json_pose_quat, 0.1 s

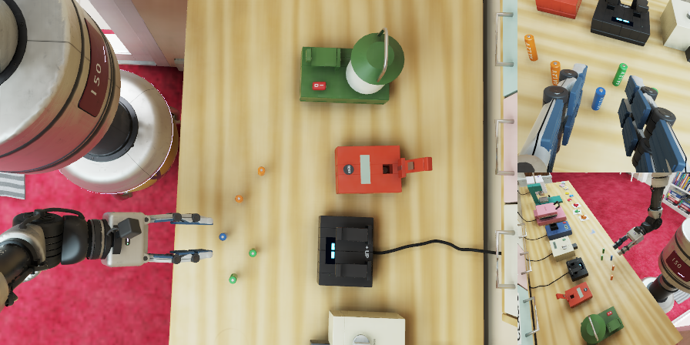R 336 -273 97, 87 3 -50, 3 -100 0, 43. Camera 446 -234 968, -1 9 -100, 100 4 0
{"arm": {"position": [0.336, -0.273, 0.097], "rotation": [0.009, -0.866, -0.015, -0.500], "gripper": 0.043}}

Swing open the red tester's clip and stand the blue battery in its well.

{"arm": {"position": [0.358, -0.272, 0.074], "rotation": [0.009, -0.867, -0.015, -0.499], "gripper": 0.030}}
